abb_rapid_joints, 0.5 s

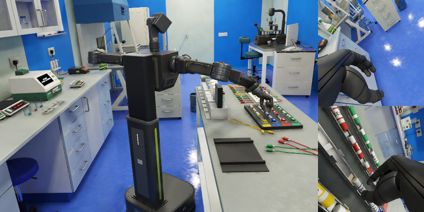R joints 86 110 -107 109 38 -68 60, 279 -652 51, -31 -26 -91, 63 -77 0, 6, tips 12 26 104, 13 52 106, 5 36 62, -8 33 55, -18 32 50. L joints 79 126 -87 133 57 -62 66, 280 532 135, 0 1 -100, -67 -74 0, 36, tips 13 -15 105, 20 -64 105, 6 -64 105, -8 -34 55, -18 -33 50. Torso joints 745. Base. Camera -1220 -1184 614, 69 64 -32, 66 -75 -6
T_ROB_R: MoveAbsJ [86.1,109.8,-107.4,108.7,37.6,-67.7,60.2], vmax, fine, tool0;
T_ROB_R: g_MoveTo 5.5;
T_ROB_R: Set_thumb [12.3,26.2,104.3];
T_ROB_R: Set_index [12.8,52.2,105.6];
T_ROB_R: Set_middle [5.3,36.5,62.0];
T_ROB_R: Set_ring [-8.0,33.3,55.1];
T_ROB_R: Set_little [-18.2,32.5,50.2];
T_ROB_L: MoveAbsJ [78.6,125.9,-87.0,133.1,56.6,-62.3,66.0], vmax, fine, tool0;
T_ROB_L: g_MoveTo 35.9;
T_ROB_L: Set_thumb [12.8,-15.1,104.7];
T_ROB_L: Set_index [20.0,-63.6,105.5];
T_ROB_L: Set_middle [5.7,-63.5,105.2];
T_ROB_L: Set_ring [-8.1,-34.3,54.9];
T_ROB_L: Set_little [-18.3,-33.1,49.7];
Set_torso [744.7];
Set_base [0.0,0.0,0.0];

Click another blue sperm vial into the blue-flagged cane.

T_ROB_R: g_MoveTo 0.0;
T_ROB_R: Set_thumb [12.4,33.6,104.3];
T_ROB_R: Set_index [14.2,42.8,105.3];
T_ROB_R: Set_middle [5.3,36.6,62.4];
T_ROB_R: Set_ring [-8.1,33.3,55.2];
T_ROB_R: Set_little [-18.0,32.4,49.5];
T_ROB_L: Set_thumb [12.6,-15.1,104.9];
T_ROB_L: Set_middle [5.7,-64.4,105.5];
T_ROB_L: Set_ring [-8.2,-34.3,55.0];
T_ROB_L: Set_little [-18.1,-33.1,49.7];
Set_base [-0.1,-0.1,0.0];
